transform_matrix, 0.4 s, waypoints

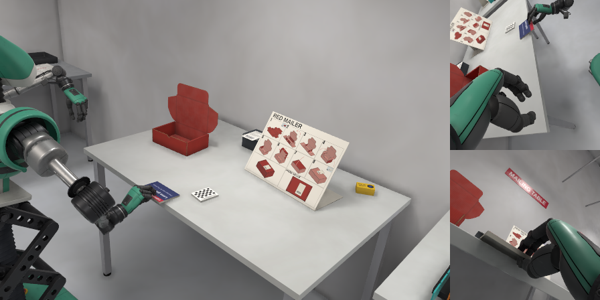R 450 -323 15, 94 -11 -32, 32 -4 95, 3, tips 14 36 124, 22 54 125, 3 54 125, -10 40 59, -21 40 53. L 483 221 179, -1 0 -100, -18 98 0, 26, tips 15 -26 124, 24 -67 125, 6 -67 126, -10 -40 66, -21 -39 60. Base. Camera -465 -1369 858, 73 55 -42, 62 -78 6
right matrix: 0.119 0.319 0.940 0.450 0.993 -0.043 -0.111 -0.323 0.005 0.947 -0.322 0.015; gripper: 0.003; thumb: 0.014 0.036 0.124; index: 0.022 0.054 0.125; middle: 0.003 0.054 0.125; ring: -0.010 0.040 0.059; little: -0.021 0.040 0.053
left matrix: -0.984 -0.178 -0.013 0.483 -0.178 0.984 0.002 0.221 0.013 0.004 -1.000 0.179; gripper: 0.026; thumb: 0.015 -0.026 0.124; index: 0.024 -0.067 0.125; middle: 0.006 -0.067 0.126; ring: -0.010 -0.040 0.066; little: -0.021 -0.039 0.060
base: 0.000 0.000 0.000

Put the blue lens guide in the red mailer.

right matrix: 0.120 0.443 0.889 0.464 0.993 -0.058 -0.105 -0.325 0.005 0.895 -0.446 0.047; gripper: 0.000; thumb: 0.019 0.064 0.110; index: 0.020 0.040 0.119; middle: 0.005 0.041 0.117; ring: -0.010 0.041 0.057; little: -0.021 0.040 0.052
left matrix: -0.984 -0.178 -0.013 0.483 -0.178 0.984 0.001 0.221 0.012 0.004 -1.000 0.179; index: 0.024 -0.066 0.125; middle: 0.006 -0.066 0.125; ring: -0.010 -0.040 0.067; little: -0.021 -0.039 0.059
